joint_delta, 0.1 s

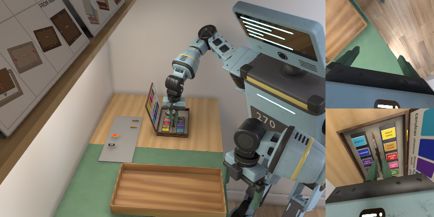R joints 71 112 -85 129 -99 60 -30, 218 -515 44, -2 -2 -100, 77 -64 0, 15. L joints 118 38 -84 103 -81 99 -114, 470 168 244, 0 0 -100, 0 100 0, 110. Torso joints 465. Base. Camera 1054 619 949, -48 -71 -51, -83 56 1

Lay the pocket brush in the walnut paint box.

R516516533522529541499500 L499500499499499499499500 B500500500
